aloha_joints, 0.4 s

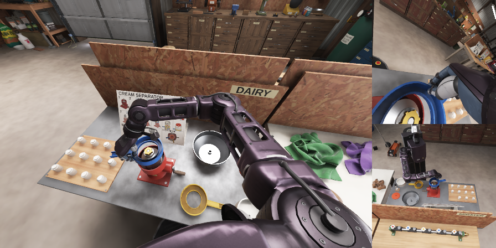R joints 77 18 -85 101 96 -62 -36, 386 106 235, 3 -1 -100, -39 92 -2, 0, tips 13 35 104, 20 44 106, 5 44 105, -8 35 47, -18 35 43. Torso joints 695. Base. Head -18 50. Camera 125 -25 681, 61 -20 -77, -31 -95 0
[1.337, 0.315, -1.486, 1.761, 1.681, -1.084, -0.630, 0.00, 0.013, 0.035, 0.104, 0.020, 0.044, 0.106, 0.005, 0.044, 0.105, -0.008, 0.035, 0.047, -0.018, 0.035, 0.043, 0.695, 0.000, 0.000, 0.000, -0.313, 0.874]

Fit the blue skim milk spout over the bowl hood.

[1.273, 0.311, -1.542, 1.724, 1.625, -1.025, -0.679, 0.00, 0.018, 0.071, 0.080, 0.015, 0.024, 0.094, 0.004, 0.027, 0.094, -0.008, 0.035, 0.048, -0.018, 0.035, 0.043, 0.696, 0.000, 0.000, 0.000, -0.313, 0.873]
